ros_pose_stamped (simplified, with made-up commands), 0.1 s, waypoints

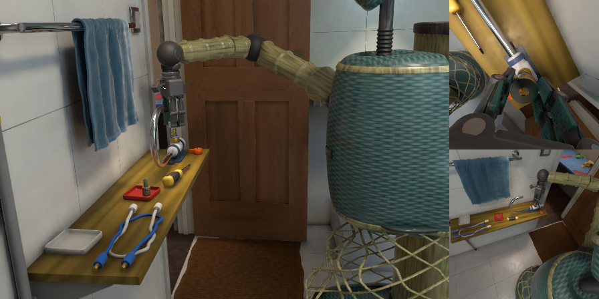R 673 -291 137, 0 0 -100, 50 -87 0, 41. Base. Camera 573 1246 457, -5 -96 -27, -100 6 -4
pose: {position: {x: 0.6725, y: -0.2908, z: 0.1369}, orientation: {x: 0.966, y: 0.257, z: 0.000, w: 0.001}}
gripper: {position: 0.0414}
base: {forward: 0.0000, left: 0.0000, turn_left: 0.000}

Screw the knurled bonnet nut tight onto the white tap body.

pose: {position: {x: 0.6737, y: -0.2916, z: 0.1325}, orientation: {x: 0.962, y: 0.274, z: 0.004, w: 0.003}}
gripper: {position: 0.0317}
base: {forward: 0.0002, left: 0.0000, turn_left: 0.001}
